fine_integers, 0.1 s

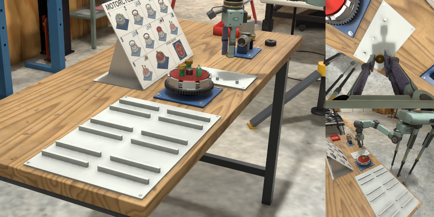R 691 19 94, 0 0 -100, 84 -55 0, 23. Base. Camera -447 1326 626, 69 -61 -40, -66 -75 2
69139,1947,9355,-27628,-14898,-17,2297,0,0,0

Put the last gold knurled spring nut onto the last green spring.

68511,4511,11955,-23837,-20420,-7,20,-2,0,1
